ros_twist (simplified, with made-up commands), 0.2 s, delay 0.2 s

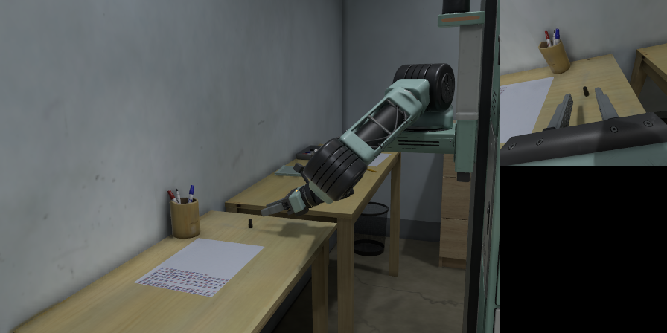R 641 -85 62, 92 8 -37, 9 -100 0, 42. Camera 110 1148 498, 42 -88 -22, -91 -42 -5

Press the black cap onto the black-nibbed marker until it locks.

twist: {linear: {x: 0.017, y: 0.003, z: -0.015}, angular: {x: 0.00, y: 0.00, z: 0.00}}
gripper: {position: 0.042}
